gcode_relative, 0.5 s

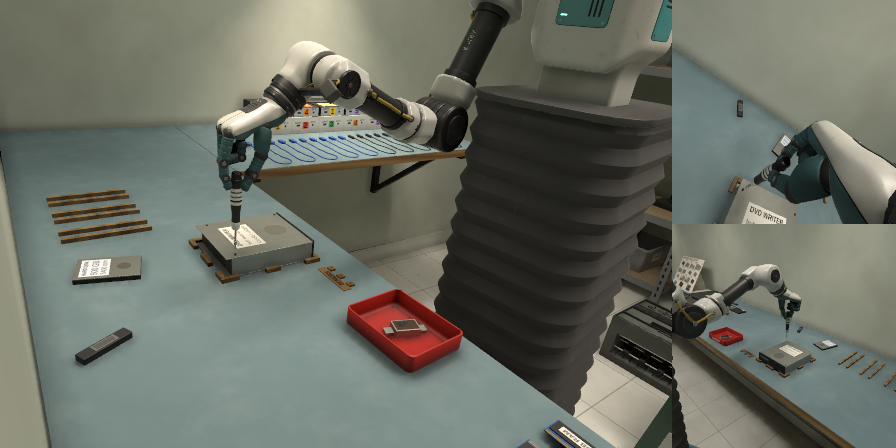R 569 -268 968, 14 -1 -99, 97 -21 14, 2, tips 22 37 124, 18 63 126, 6 45 63, -10 43 56, -21 38 54. Base. Camera 968 363 1226, -65 -65 -40, -73 67 9

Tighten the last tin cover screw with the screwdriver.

G91 G1 X6.0 Y-1.6 Z0.2 A0.0 B0.0 C47.7 S0.0
